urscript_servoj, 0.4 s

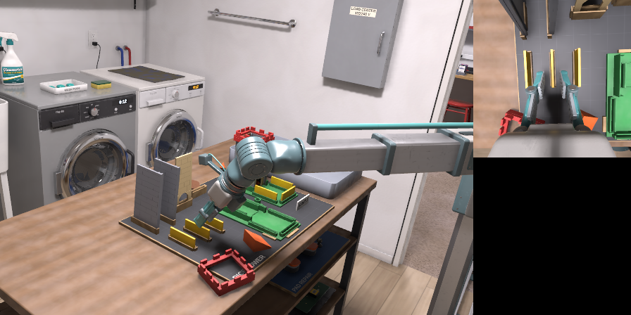R joints 39 89 172 186 -25 -70 56, 689 -629 70, 0 -52 -86, -100 -1 0, 27. Torso joints 643. Base. Camera 1447 -46 609, -77 -52 -36, -59 80 10
servoj([0.6757, 1.5481, 0.172, 0.186, -0.4400, -1.2186, 0.9746])
rq_move(183)
set_torso([0.643])
set_base([0.000, 0.000, 0.0000])

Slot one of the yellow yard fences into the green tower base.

servoj([0.6880, 1.5260, 0.176, 0.190, -0.4364, -1.1971, 0.9725])
